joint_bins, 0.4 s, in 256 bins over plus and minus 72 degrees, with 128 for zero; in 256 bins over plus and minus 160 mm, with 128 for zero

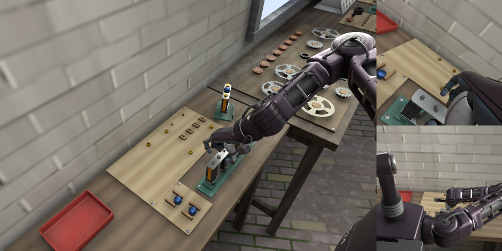R joints 99 56 -118 133 43 -63 96, 437 -139 959, -3 13 -99, 100 -2 -4, 29, tips 13 11 93, 13 69 96, 5 36 61, -8 33 53, -18 33 47. Torso joints 693. Base. Camera 223 276 1536, 44 -56 -70, -79 -62 1

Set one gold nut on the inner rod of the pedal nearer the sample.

129 128 129 128 131 128 127 191 128 117 133 128 137 130 128 128 129 128 128 129 128 128 129 128 128 128 128
